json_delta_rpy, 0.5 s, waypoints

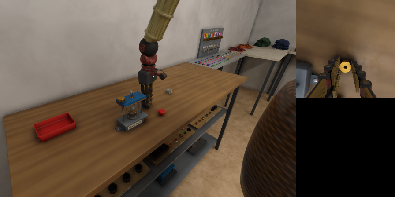R 619 194 24, 0 0 -100, 48 -88 0, 24. Camera 52 501 409, 77 -42 -49, -47 -88 1

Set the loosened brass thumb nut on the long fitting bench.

{"arm": {"position": {"x": 0.2, "y": -0.1, "z": -1.4}, "rotation": {"roll": 0.0, "pitch": -0.1, "yaw": 0.1}, "grip": 0.26}}
